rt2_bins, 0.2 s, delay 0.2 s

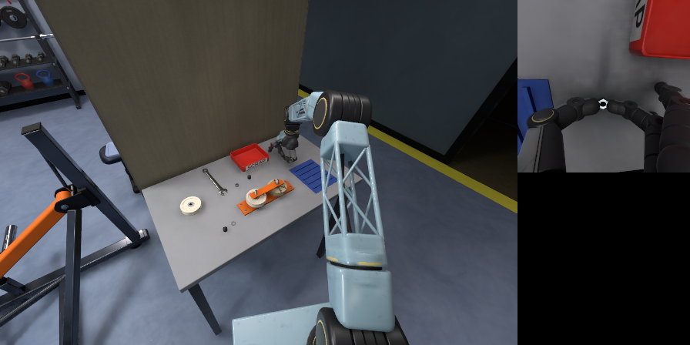R 931 -93 10, 10 5 -99, 90 43 12, 9, tips 0 -18 158, 30 94 176, 0 14 160, -30 94 176. Camera 22 191 789, 72 -11 -69, -15 -99 0

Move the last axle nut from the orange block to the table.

0 128 128 128 128 128 128 231 128 126 128 128 132 126 128 130 128 128 132 126
